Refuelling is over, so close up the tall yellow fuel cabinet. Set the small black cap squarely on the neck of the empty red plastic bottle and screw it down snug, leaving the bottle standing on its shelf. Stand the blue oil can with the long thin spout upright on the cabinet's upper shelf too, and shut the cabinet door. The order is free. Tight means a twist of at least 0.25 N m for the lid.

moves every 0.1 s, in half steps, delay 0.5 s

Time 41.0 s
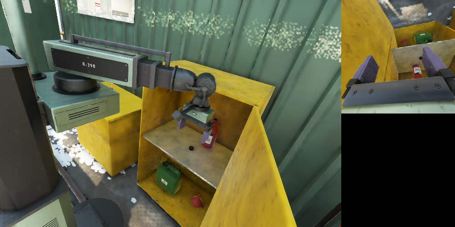C529 R536588370500600500422500562094e512539375

hold
R492500510500504498500
R480500522499510494500
R471500549499514494500
R468500582501514494500
R473500608501508494500
R476500621
R477500627502496502500
R477500627503494504500
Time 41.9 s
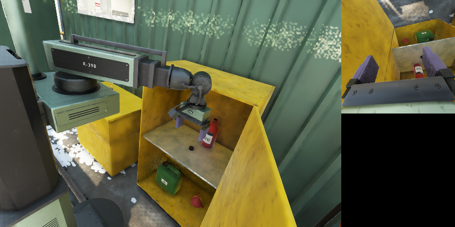C529 R533588376503600499426503567094e507539380

R471500626503492504500
R462500626503492504500
R456500623503492504500
R451500620503490504500
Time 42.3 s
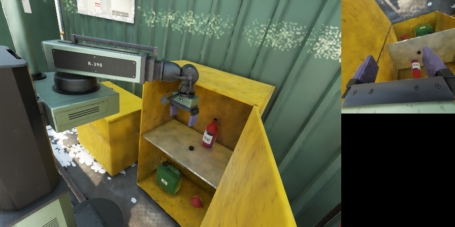C529 R527588401505600499428505569094e499539400

R444500617503490504500
R438500615502488502500
R431500612502486500500
R426500607504484499500
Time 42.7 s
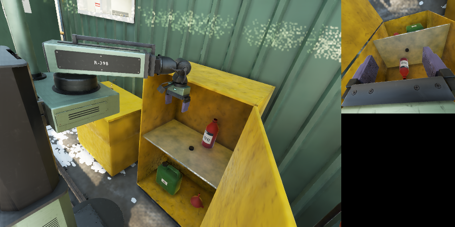C529 R519588429503600500424503565094e494539420

R419500602504484499500
R409500596502484500500
R401500587502484502500
R396500578501484504500
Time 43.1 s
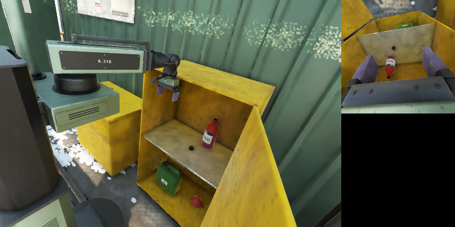C529 R505588454503600500419502558094e484539439

R390500569501484504500
R386500562501484504500
R382500553501484504500
R379500547501484504500
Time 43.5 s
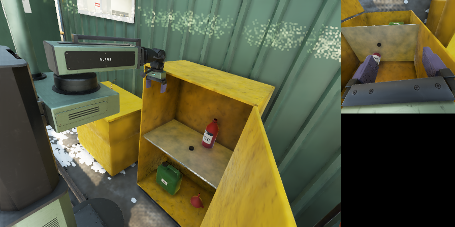C529 R486588475504600501413503548094e469539455

R377500546502484502500
R379500545506482499500
R382498551513480495500
R385498558519480494500
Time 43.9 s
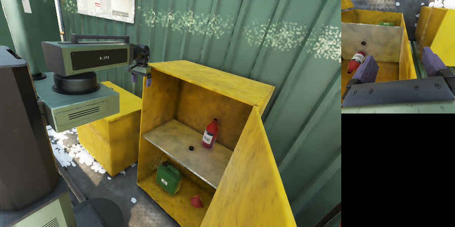C529 R461588489502600501407502538094e450539465

R388494570525480493500
R394490581529480494500
R402488591531484494500
R412486601530488496500
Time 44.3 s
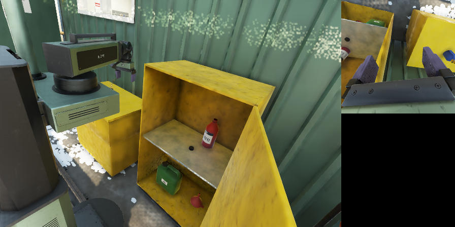C529 R434588499504600506403503525094e429539471

R420484610528490498500
R427484613524494499500
R432484616520496500500
R435486619518498500500
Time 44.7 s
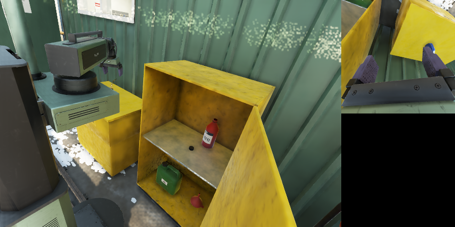C529 R411586516509596527401505513094e410539478

R439486621518500500500
R441486622517502503500
R444488624515502503500
R446488623513504502500
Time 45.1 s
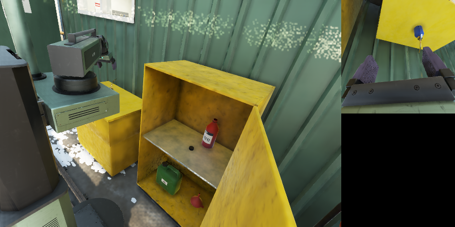C529 R395583540508590544401505509094e396539495

R451490620513504502500
R452490616513504502500
R462492595509502502500
R474494571507502503500
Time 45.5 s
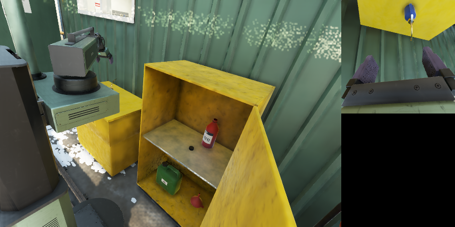C529 R382580567508584554401503511094e385539517

R486494542
R493496518
R499498504
hold
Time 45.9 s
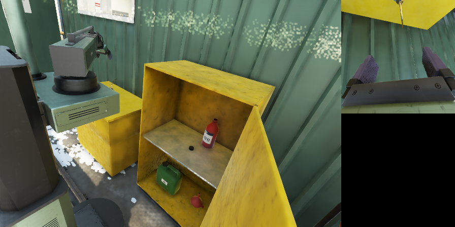C529 R372578590509580559401501514094e375539538

hold
R500502500
R500508500e500508500
R500516500e500516500
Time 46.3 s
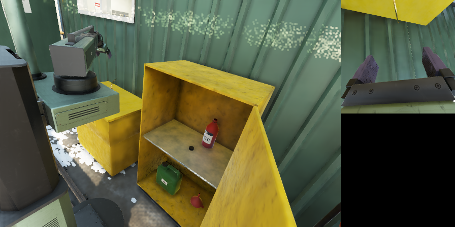C529 R370578596509579561401500515094e373539543

R500524500e500524500
R500530500e500532500
R500538500e500536500
R500544500e500542502
R500550500e501544504
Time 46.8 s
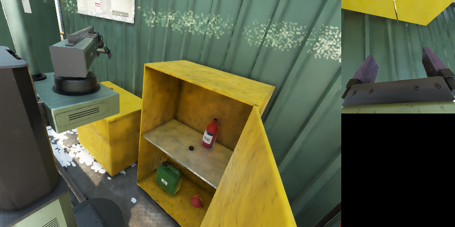C529 R370579596509579561401500515094e373541543

R500556500e499544506
R500554500e501542506
R500554500e501542504
R500550500e500542502
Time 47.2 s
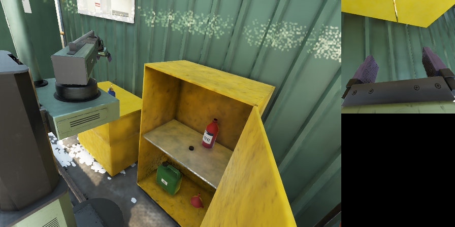C529 R370588596509579561401500515094e373549542

R500552500e500542502
R500552500e500542502
R500552500e500542502
R500552500e500542502
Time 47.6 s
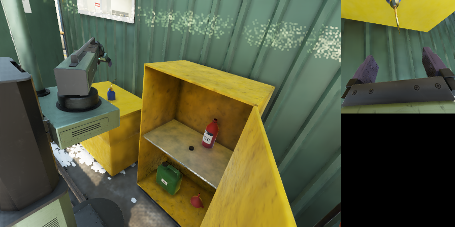C529 R370598596509580559401500515094e373559543

R500552500e500542502
R500552500e500542502
R500552500e500542502
R500552500e500542502
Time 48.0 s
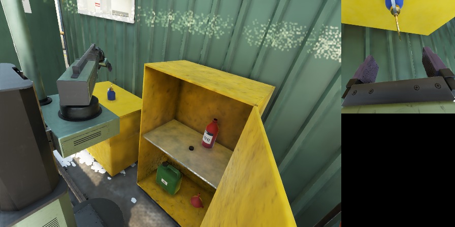C529 R370608596509580559401500515094e373569543

R500552500e500542502
R500552500e500542502
R500552500e500542502
R500552500e500542502
